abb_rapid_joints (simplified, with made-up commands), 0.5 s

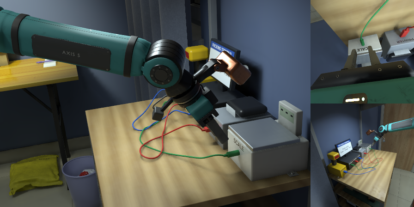R joints 24 12 93 15 46 -29, 830 -289 927, 53 -2 -85, 3 100 0, 34. Camera 500 -1044 1338, 22 90 -37, 96 -27 -9
MoveAbsJ [23.6,11.7,92.7,15.4,46.3,-29.4], v10, fine, tool0;
g_MoveTo 34.5;

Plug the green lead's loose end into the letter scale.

MoveAbsJ [25.6,5.5,93.6,15.4,52.0,-30.1], v200, fine, tool0;
g_MoveTo 90.0;
